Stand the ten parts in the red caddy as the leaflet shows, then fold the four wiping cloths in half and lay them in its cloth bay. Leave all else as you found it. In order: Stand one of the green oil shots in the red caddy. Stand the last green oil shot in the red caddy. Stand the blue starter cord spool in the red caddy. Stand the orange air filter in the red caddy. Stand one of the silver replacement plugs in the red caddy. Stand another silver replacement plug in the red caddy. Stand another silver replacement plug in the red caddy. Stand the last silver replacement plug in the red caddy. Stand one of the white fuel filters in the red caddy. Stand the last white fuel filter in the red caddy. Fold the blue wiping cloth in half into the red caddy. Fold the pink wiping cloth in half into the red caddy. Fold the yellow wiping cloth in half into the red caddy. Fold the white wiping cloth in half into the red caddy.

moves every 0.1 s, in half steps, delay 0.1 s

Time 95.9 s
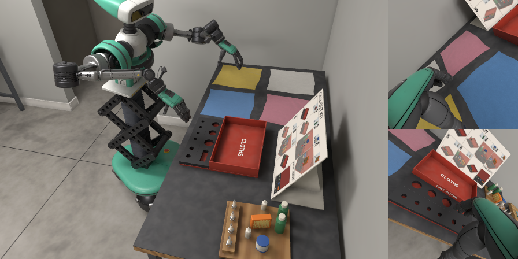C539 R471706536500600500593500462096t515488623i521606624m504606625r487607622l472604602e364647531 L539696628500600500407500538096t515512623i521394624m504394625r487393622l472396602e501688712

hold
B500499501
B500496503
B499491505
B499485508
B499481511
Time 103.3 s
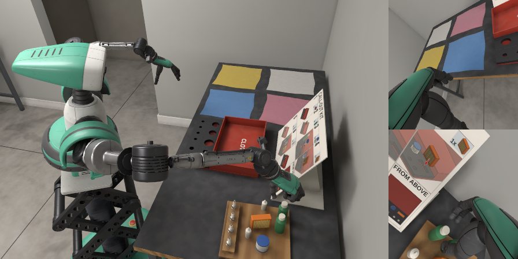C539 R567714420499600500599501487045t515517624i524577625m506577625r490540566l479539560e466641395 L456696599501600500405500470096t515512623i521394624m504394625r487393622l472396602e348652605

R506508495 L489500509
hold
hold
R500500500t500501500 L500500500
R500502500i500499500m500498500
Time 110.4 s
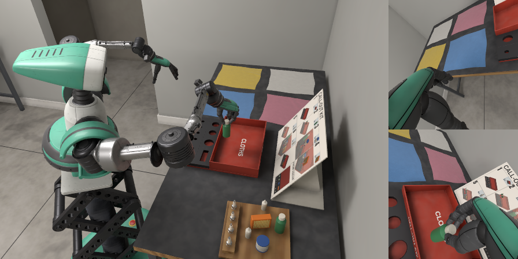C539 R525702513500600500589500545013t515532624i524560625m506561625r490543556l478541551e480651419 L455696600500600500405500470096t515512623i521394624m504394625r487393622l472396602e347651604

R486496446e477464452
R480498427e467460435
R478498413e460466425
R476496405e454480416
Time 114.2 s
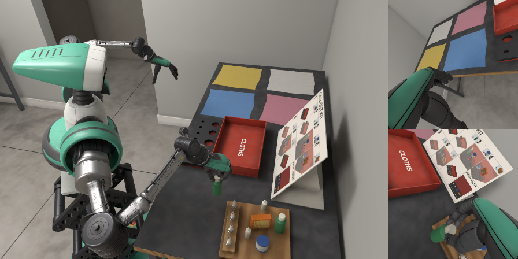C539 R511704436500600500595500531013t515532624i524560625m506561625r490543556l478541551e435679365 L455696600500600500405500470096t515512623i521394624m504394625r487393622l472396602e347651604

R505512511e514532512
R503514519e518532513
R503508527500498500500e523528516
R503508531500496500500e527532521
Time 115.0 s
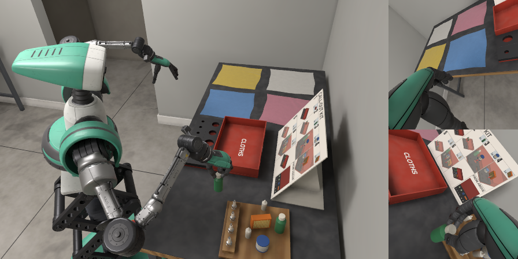C539 R512707447500600500594500535013t515532624i524560625m506561625r490543556l478541551e446694375 L455696600500600500405500470096t515512623i521394624m504394625r487393622l472396602e347651604

R498488569500484500500e550526550
R496484573500482500500e550516550
R494480571500482500500e549508549
R492480568502482501500e544502545
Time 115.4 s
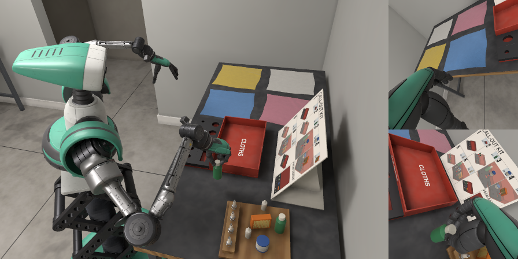C539 R512705462500600500589500546013t515532624i524560625m506561625r490543556l478541551e457698386 L455696600500600500405500470096t515512623i521394624m504394625r487393622l472396602e347651604

R491478562503484500500e539494539
R488480555501486498500e533490533
R490480546500488500500e528490529
R492482536500490500500e522488525
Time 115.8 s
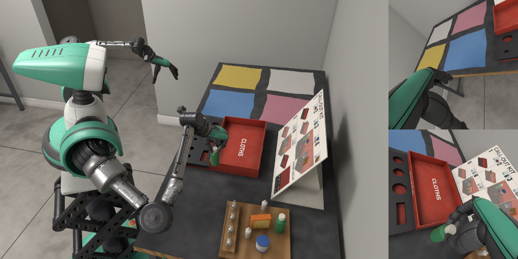C539 R510701475500600500583500556013t515532624i524560625m506561625r490543556l478541551e465696394 L455696600500600500405500470096t515512623i521394624m504394625r487393622l472396602e347651604

R493486527502492501500t503514496e516492516
R494492515e509494509
R497496508
R499496502501498498500
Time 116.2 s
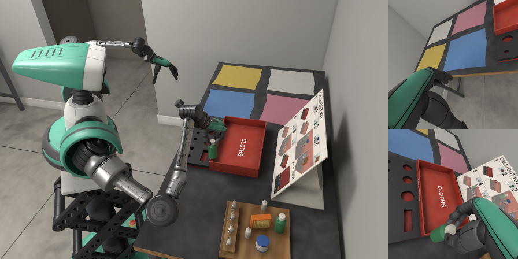C539 R509698480500600500580500559013t516532624i524560625m506561625r490543556l478541551e467695396 L455696600500600500405500470096t515512623i521394624m504394625r487393622l472396602e347651604

hold
R500500500500500500500
R500500500
R499500504
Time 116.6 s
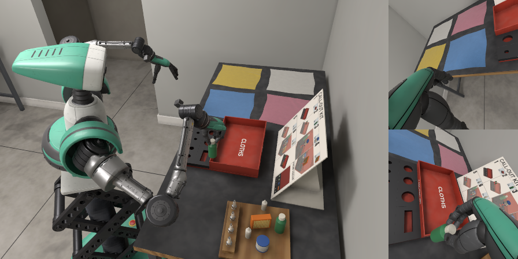C539 R509698480500600500580500560013t516532624i524560625m506561625r490543556l478541551e467695396 L455696600500600500405500470096t515512623i521394624m504394625r487393622l472396602e347651604

R501500513
R502500528
R504502547500498500500
R505504567
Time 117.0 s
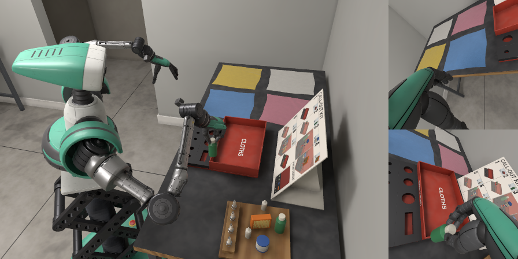C539 R509699484500600500580500560013t516532624i524560625m506561625r490543556l478541551e470695401 L455696600500600500405500470096t515512623i521394624m504394625r487393622l472396602e347651604

R506506585498496499500
R507506598
R508506603500496500500
R507506605
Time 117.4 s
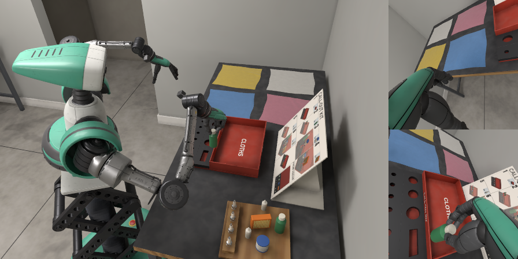C539 R511700505499600499578501562013t516532624i524560626m506561625r490543556l478541551e476695419 L455696600500600500405500470096t515512623i521394624m504394625r487393622l472396602e347651604

R507506605501496498500
R507506605
R508506603501496498500
R508506603
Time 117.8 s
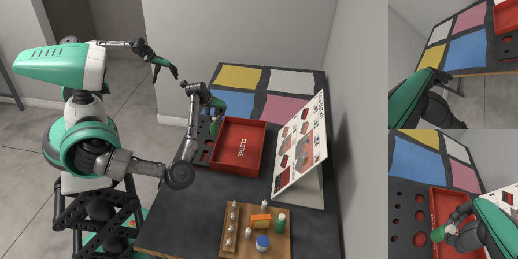C539 R513702524499600499577501564013t516532624i524560626m506561625r490543556l478541551e479693438 L455696600500600500405500470096t515512623i521394624m504394625r487393622l472396602e347651604

R508506603501496498500t501513496
R508514601
R508526593503498500500
R506542572503498500500
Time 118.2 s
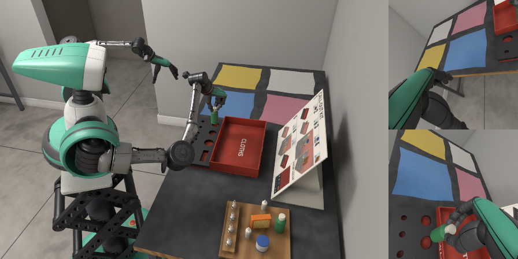C539 R515704546499600499575501566013t516532624i524560625m506561625r490543556l478541551e477689456 L455696600500600500405500470096t515512623i521394624m504394625r487393622l472396602e347651604

R503552541e488508524
R501550516
R502536501
R501520498
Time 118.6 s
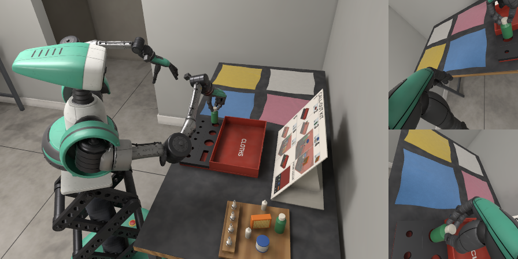C539 R515714554500600499575501567013t515532624i524560625m506561625r490543556l478541551e475691460 L455696600500600500405500470096t515512623i521394624m504394625r487393622l472396602e347651604

hold
R500500500
hold
hold
R501500498
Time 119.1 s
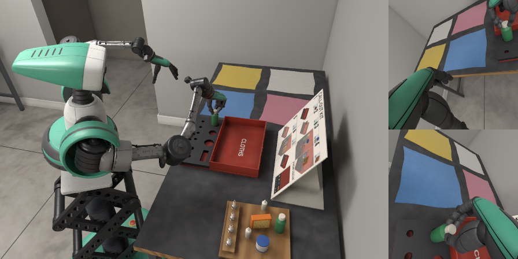C539 R515716554500600500575500566013t515532624i524560625m506561625r490543556l478541551e475691459 L455696600500600500405500470096t515512623i521394624m504394625r487393622l472396602e347651604

R504502498503500500500
hold
R503500500
R500502500
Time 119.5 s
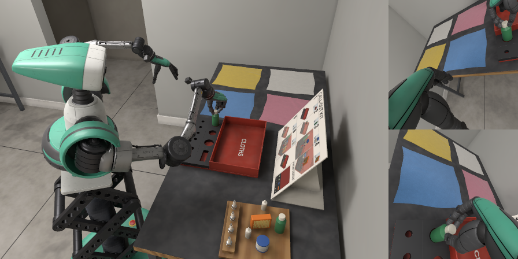C539 R516716554500600501575499566013t515532624i524560625m506561625r490543556l478541551e475692459 L455696600500600500405500470096t515512623i521394624m504394625r487393622l472396602e347651604

R500504500
R500506500
R500508500
R498508499
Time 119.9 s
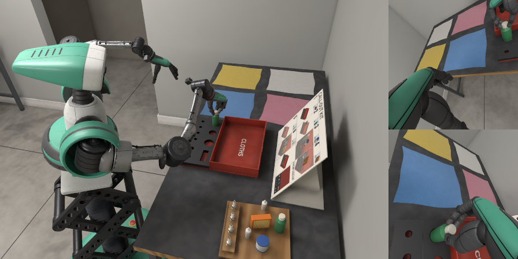C539 R516718554500600501575499566013t515532624i524560625m506561625r490543556l478541551e474693458 L455696600500600500405500470096t515512623i521394624m504394625r487393622l472396602e347651604

R498508499
R500506500
R500506500
R500506500
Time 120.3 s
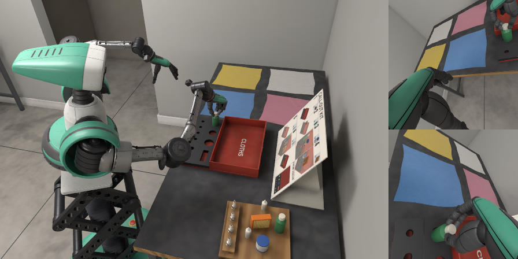C539 R516720554500600501575499566013t515532624i524560625m506561625r490543556l478541551e474693458 L455696600500600500405500470096t515512623i521394624m504394625r487393622l472396602e347651604

R500508500
R500508500
R500508500
R500498500
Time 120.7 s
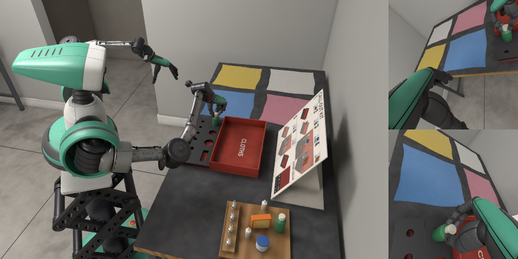C539 R516720554500600501575499566013t515532624i524560625m506561625r490543556l478541551e474694458 L455696600500600500405500470096t515512623i521394624m504394625r487393622l472396602e347651604

hold
hold
hold
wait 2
R498500499
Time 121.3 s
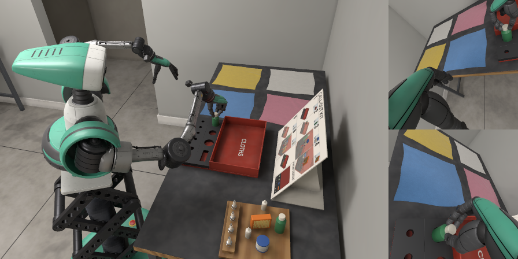C539 R516720554500600501575499566013t515532624i524560625m506561625r490543556l478541551e474694458 L455696600500600500405500470096t515512623i521394624m504394625r487393622l472396602e347651604

R498502499t501510497i499494499m500496499
Rt500503499i500498499m500499499
Rt500499500i500501500m500501500
Rt500499500m500501500
Rt500498500i500502500m500502500
Rt500498500i500502500m500503500
R500500500t500494500i500507500m500506500r500499501l500499501
Rt500491500i500510500m500509500r500500503l501498503
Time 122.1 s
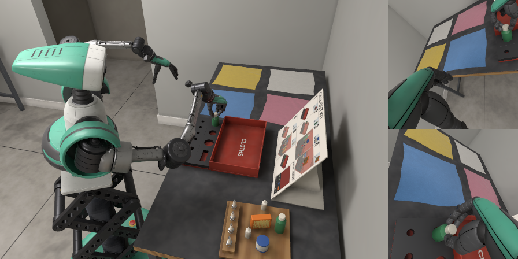C539 R516721554500600501575499566019t515529624i524563626m506564625r490543556l478541551e474694458 L455696600500600500405500470096t515512623i521394624m504394625r487393622l472396602e347651604

Rr500499504l500498505
Rt500496500r500498507l500499503
Rl500500502
Rr500500503l501500502
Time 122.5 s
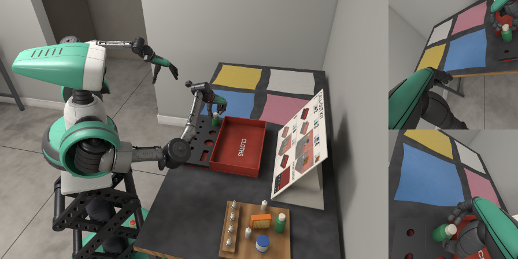C539 R516721554500600501575499566036t515521624i524572626m506572625r490541562l478539555e474694458 L455696600500600500405500470096t515512623i521394624m504394625r487393622l472396602e347651604

Rm500501501r500500502
Rr500500502
Rl500500502
hold
Rl500500502
R500498500
R500490500
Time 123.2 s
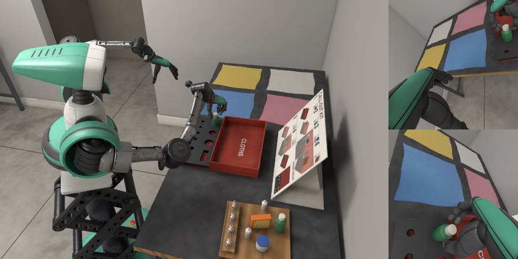C539 R516721554500600501575499566037t515521624i524572626m506573626r490541566l479539559e474694458 L455696600500600500405500470096t515512623i521394624m504394625r487393622l472396602e347651604

R500480500
R500462500
R501446496
R506442470500504500500
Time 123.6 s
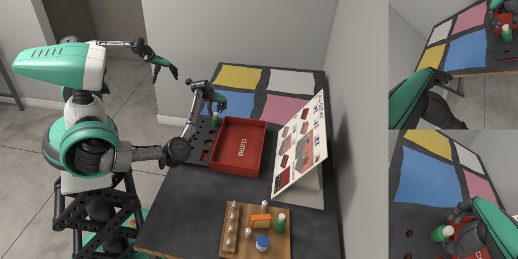C539 R516715554500600501575499566037t515521624i524572626m506573626r490541566l479539559e475691459 L455696600500600500405500470096t515512623i521394624m504394625r487393622l472396602e347651604

R514450442500510500500
R522468416500514500500
R526486403500514500500
R527496399499516502500
